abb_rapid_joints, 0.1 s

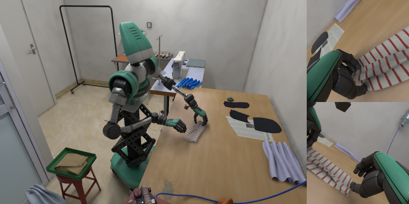R joints 0 43 -46 127 -53 -56 84, 438 -121 864, 68 1 -74, 74 0 68, 22, tips 15 28 124, 21 65 126, 4 65 126, -12 66 121, -27 67 109. L joints 40 30 -54 99 19 -66 44, 537 70 816, 5 -2 -100, -98 18 -5, 41, tips 15 -18 124, 21 -74 125, 4 -74 125, -13 -69 121, -27 -71 110. Torso joints 275. Base. Camera 616 -1192 1731, -30 81 -51, 94 34 -1
T_ROB_R: MoveAbsJ [0.3,43.0,-46.1,126.7,-53.4,-56.0,83.7], vmax, fine, tool0;
T_ROB_R: g_MoveTo 21.5;
T_ROB_R: Set_thumb [15.1,28.4,124.5];
T_ROB_R: Set_index [20.9,64.7,125.7];
T_ROB_R: Set_middle [4.0,65.2,125.8];
T_ROB_R: Set_ring [-12.3,65.5,121.3];
T_ROB_R: Set_little [-27.4,66.9,109.4];
T_ROB_L: MoveAbsJ [40.2,30.0,-53.5,98.7,19.0,-66.3,43.9], vmax, fine, tool0;
T_ROB_L: g_MoveTo 41.3;
T_ROB_L: Set_thumb [15.3,-17.6,124.5];
T_ROB_L: Set_index [20.9,-73.7,125.4];
T_ROB_L: Set_middle [4.2,-74.2,125.0];
T_ROB_L: Set_ring [-12.8,-69.4,121.3];
T_ROB_L: Set_little [-27.4,-71.3,109.6];
Set_torso [274.7];
Set_base [0.0,0.0,0.0];

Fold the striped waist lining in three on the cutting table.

T_ROB_R: MoveAbsJ [0.3,42.9,-46.1,126.7,-53.4,-56.0,83.6], vmax, fine, tool0;
T_ROB_R: g_MoveTo 21.6;
T_ROB_R: Set_thumb [14.6,28.3,124.6];
T_ROB_R: Set_index [20.9,64.8,125.7];
T_ROB_R: Set_middle [4.0,65.2,125.9];
T_ROB_R: Set_ring [-12.9,64.8,121.3];
T_ROB_R: Set_little [-27.6,66.7,109.9];
T_ROB_L: MoveAbsJ [38.8,30.9,-53.5,100.4,15.9,-64.5,45.5], vmax, fine, tool0;
T_ROB_L: g_MoveTo 49.2;
T_ROB_L: Set_thumb [15.3,-13.6,124.5];
T_ROB_L: Set_index [20.9,-79.7,125.4];
T_ROB_L: Set_middle [4.2,-79.2,125.0];
T_ROB_L: Set_ring [-12.8,-80.4,121.3];
T_ROB_L: Set_little [-27.4,-82.3,109.6];
Set_base [-0.2,0.0,0.0];
